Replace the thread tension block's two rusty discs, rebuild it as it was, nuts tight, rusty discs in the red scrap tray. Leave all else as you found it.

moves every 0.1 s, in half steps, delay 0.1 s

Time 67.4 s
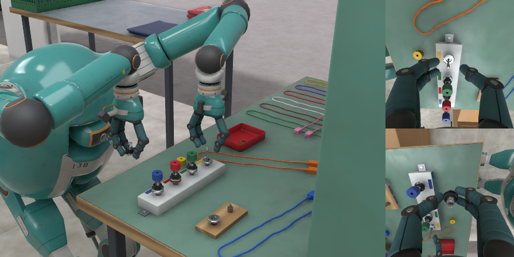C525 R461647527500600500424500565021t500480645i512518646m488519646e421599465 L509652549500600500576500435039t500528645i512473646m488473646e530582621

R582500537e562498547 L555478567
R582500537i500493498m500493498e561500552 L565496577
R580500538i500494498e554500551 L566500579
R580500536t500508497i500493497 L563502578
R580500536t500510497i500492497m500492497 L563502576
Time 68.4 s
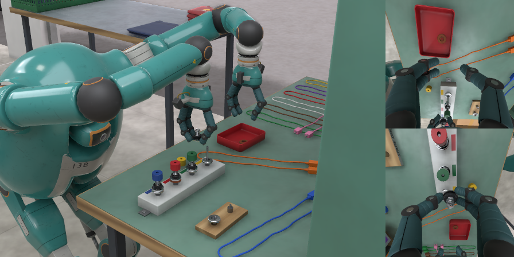C525 R503648546500600500424500565020t500480645i512517646m488519646e449600495 L538646584500600500576500435040t500529645i512472646m488472646e525595658

R520522508e509508515
R509528502e502508502
R502518502m500494498
hold
hold
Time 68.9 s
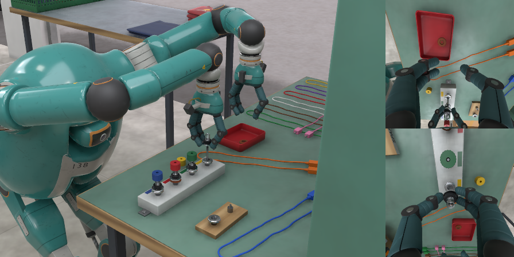C525 R508653549500600500424501565021t500480645i512518646m488519647e452602500 L539646585500600500576500435040t500529645i512472646m488472646e525595659

hold
R500502498
R499504496
R500506498
R500508500
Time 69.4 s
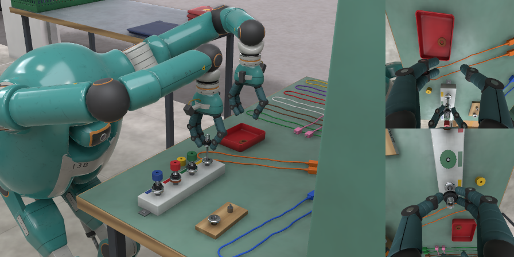C525 R508653549501600500424501565021t500480645i512518646m488519646e452602499 L539646585500600500576500435040t500529645i512472646m488472646e525595659

R500510500
R500514500
R500524500
R500534500
R500536500
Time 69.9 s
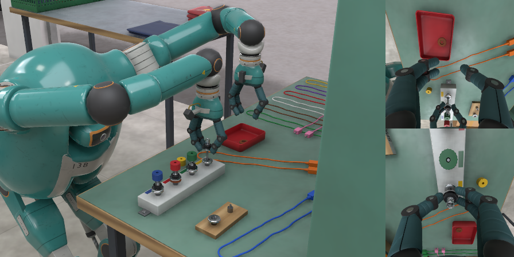C525 R508657549500600500424501565021t500480645i512518646m488519646e452604499 L539646585500600500576500435040t500529645i512472646m488472646e525595659

R500534500t500506498i500496499m500495498
R500524500t500502500i500499500m500498500
R502514500t500499500i500501500m500501500
Rt500498500i500502500m500502500
Rt500497500i500504500m500503500
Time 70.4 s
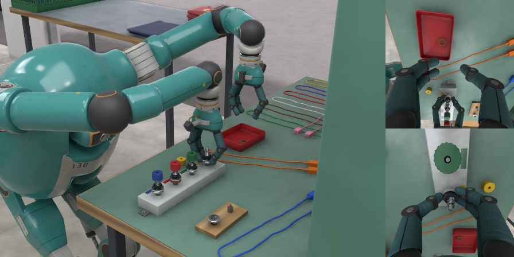C525 R508664549500600500424501565022t500479646i512518646m488520647e453608498 L539646585500600500576500435040t500529645i512472646m488472646e525595658

Rt500496500i500505500m500504500
Rt500494500i500507500m500506500
Ri500506500
Rt500496500
R500496500i500503500m500502500
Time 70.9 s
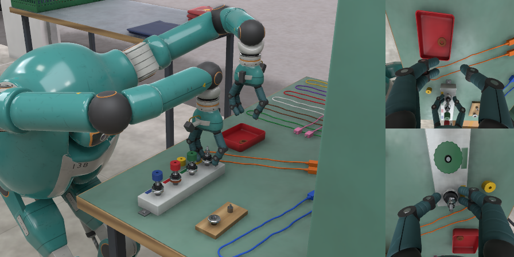C525 R508665549501600500424501565035t500473646i512525646m488526647e453609498 L539646585500600500576500435040t500529645i512472646m488472646e525595658

R498480500
R498460500
R500440500e493464503
R496434503e496460509
R474444523e493466503
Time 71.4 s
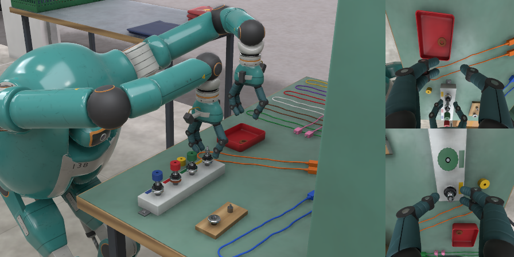C525 R508659549501600500424501565039t500471646i512527646m488527647e452604499 L539646585500600500576500435040t500529645i512472646m488472646e525595658

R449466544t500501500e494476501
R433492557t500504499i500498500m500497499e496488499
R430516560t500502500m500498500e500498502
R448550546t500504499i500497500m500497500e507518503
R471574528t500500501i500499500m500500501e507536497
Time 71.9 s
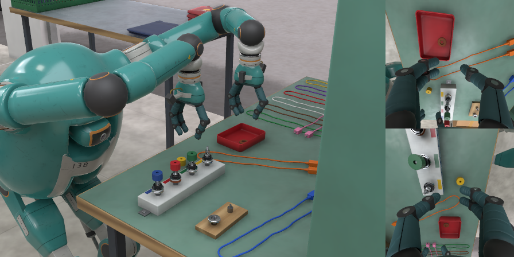C525 R495650560501600499424501565035t500474645i512527646m488526646e451599499 L539646585500600500576500435040t500529645i512472646m488472646e525595659

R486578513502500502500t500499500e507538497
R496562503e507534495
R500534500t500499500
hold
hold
